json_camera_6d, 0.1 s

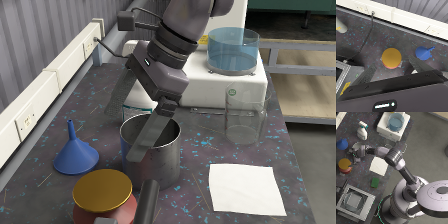R -76 31 586, -48 79 38, -42 -59 69, 110. Camera 588, 0 -85 -53
{"arm": {"position": [-0.076, 0.031, 0.586], "rotation": [-0.768, -0.175, -0.617, -0.419, -0.591, 0.690], "gripper": 0.110}}

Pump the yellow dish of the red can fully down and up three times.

{"done": true}
